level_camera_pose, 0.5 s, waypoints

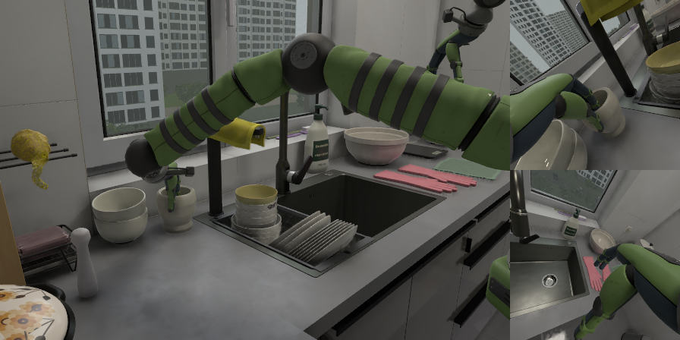R 501 107 1099, 0 100 0, -12 0 99, 118, tips 15 -28 141, 23 110 144, 6 110 144. L -213 385 981, -2 93 37, 3 37 -93, 9, tips 13 -28 146, 22 -51 143, 7 -54 144. Camera 474, 0 29 96, 100 0 0
R625527525500600500488500599118t500500500i500500500m500500500 L447596495498593537503537407009t500500500i500500500m500500500

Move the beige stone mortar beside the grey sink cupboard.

L452591488498593538502538407000t505472497i498515493m499509495
